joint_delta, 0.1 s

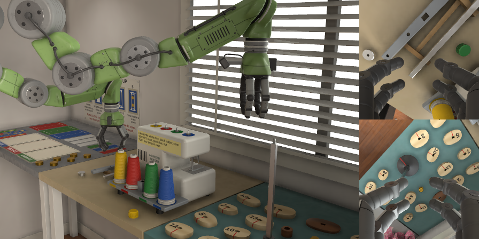R joints 45 33 60 26 104 165 11, 459 -591 392, 1 0 -100, 66 75 1, 30, tips 19 -23 147, 18 23 146, -18 23 146, -18 -23 146. L joints -7 -4 51 50 140 119 -81, 518 138 124, 1 0 -100, 67 -74 1, 43, tips 18 29 147, 18 -30 147, -18 -29 146, -18 29 147. Torso joints 841. Base. Camera -406 -1236 606, 67 71 -22, 73 -68 1

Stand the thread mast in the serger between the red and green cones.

R508503493502506497496501i500500500m500500500r500500500 L493491507507494506504499i500500500m500500500r500500500 B532528502
